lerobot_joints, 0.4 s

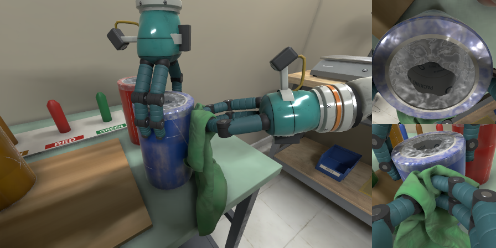R joints 39 62 -53 118 -74 14 -130, 422 -43 143, 34 90 -27, 92 -38 -12, 0, tips 0 -10 144, 12 4 145, -12 5 145. L joints 108 37 -97 92 -74 70 55, 447 22 147, -1 0 -100, 95 -30 -1, 98, tips 0 56 146, 12 -59 147, -12 -57 147. Torso joints 484. Base. Head -2 30. Camera 198 -3 265, 87 -3 -50, -3 -100 0
{"right_j1.pos": 39.4, "right_j2.pos": 61.8, "right_j3.pos": -52.6, "right_j4.pos": 118.1, "right_j5.pos": -73.7, "right_j6.pos": 13.7, "right_j7.pos": -129.7, "right_grip.pos": 0, "right_thumb_x.pos": 0.0, "right_thumb_y.pos": -10.1, "right_thumb_z.pos": 144.1, "right_index_x.pos": 11.5, "right_index_y.pos": 4.4, "right_index_z.pos": 144.9, "right_middle_x.pos": -11.5, "right_middle_y.pos": 5.0, "right_middle_z.pos": 145.1, "left_j1.pos": 108.5, "left_j2.pos": 37.0, "left_j3.pos": -97.2, "left_j4.pos": 92.5, "left_j5.pos": -74.3, "left_j6.pos": 69.7, "left_j7.pos": 55.2, "left_grip.pos": 77, "left_thumb_x.pos": 0.0, "left_thumb_y.pos": 56.5, "left_thumb_z.pos": 145.7, "left_index_x.pos": 11.5, "left_index_y.pos": -58.9, "left_index_z.pos": 147.0, "left_middle_x.pos": -11.5, "left_middle_y.pos": -57.4, "left_middle_z.pos": 146.7, "t1.pos": 483.9, "forward.pos": 0.0, "left.pos": 0.0, "turn_left.pos": 0.0, "pan.pos": -2.0, "tilt.pos": 30.0}

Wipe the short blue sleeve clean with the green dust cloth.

{"right_j1.pos": 41.7, "right_j2.pos": 63.1, "right_j3.pos": -54.2, "right_j4.pos": 119.0, "right_j5.pos": -72.9, "right_j6.pos": 12.6, "right_j7.pos": -128.6, "right_grip.pos": 0, "right_thumb_x.pos": 0.0, "right_thumb_y.pos": 16.6, "right_thumb_z.pos": 127.8, "right_index_x.pos": 11.5, "right_index_y.pos": -14.8, "right_index_z.pos": 134.2, "right_middle_x.pos": -11.5, "right_middle_y.pos": -16.4, "right_middle_z.pos": 133.6, "left_j1.pos": 106.3, "left_j2.pos": 37.0, "left_j3.pos": -94.7, "left_j4.pos": 92.6, "left_j5.pos": -76.7, "left_j6.pos": 71.5, "left_j7.pos": 24.9, "left_grip.pos": 66, "left_thumb_x.pos": 0.0, "left_thumb_y.pos": 21.7, "left_thumb_z.pos": 142.7, "left_index_x.pos": 11.5, "left_index_y.pos": -31.4, "left_index_z.pos": 147.2, "left_middle_x.pos": -11.5, "left_middle_y.pos": -30.0, "left_middle_z.pos": 146.7, "t1.pos": 484.0, "forward.pos": 0.1, "left.pos": 0.0, "turn_left.pos": 0.0, "pan.pos": -2.0, "tilt.pos": 29.9}
